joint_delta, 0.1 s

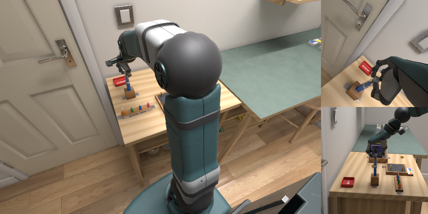R joints 6 11 104 28 0, 609 -46 964, 0 0 -100, 99 -11 0, 0, tips 8 35 106, 25 57 108, 6 44 71. Torso joints 474. Camera 6 132 1424, 56 -35 -75, -53 -85 0

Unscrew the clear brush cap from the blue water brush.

R500501499500500506t496497500i504504500m500500499
